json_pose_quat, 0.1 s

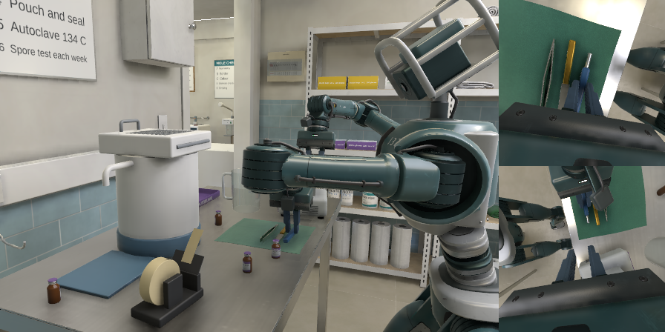R 345 -129 172, 0 30 -95, 100 0 0, 24. L 373 1 29, 0 -21 -98, -100 0 0, 13. Base. Camera 126 971 379, 36 -92 -17, -93 -36 1
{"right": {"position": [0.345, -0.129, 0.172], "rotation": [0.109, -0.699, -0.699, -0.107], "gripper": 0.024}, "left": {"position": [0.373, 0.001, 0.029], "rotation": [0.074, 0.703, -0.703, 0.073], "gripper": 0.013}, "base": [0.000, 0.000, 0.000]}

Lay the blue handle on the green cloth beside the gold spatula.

{"left": {"position": [0.373, 0.002, 0.021], "gripper": 0.028}}
